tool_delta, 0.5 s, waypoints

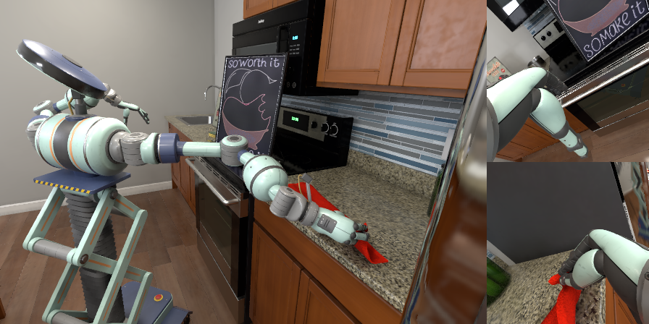R 324 382 605, 81 43 41, 45 1 -89, 0, tips 15 38 125, 23 48 125, 7 52 126, -10 43 55. L -563 273 1396, 14 99 9, -84 17 -52, 96, tips 15 12 123, 21 -106 124, 4 -106 125, -13 -107 122. Camera 1388, 1 32 95, 100 -3 0

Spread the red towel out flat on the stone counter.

R454506487501510500500t502520493i497492497m498489495r500501500 L500500500
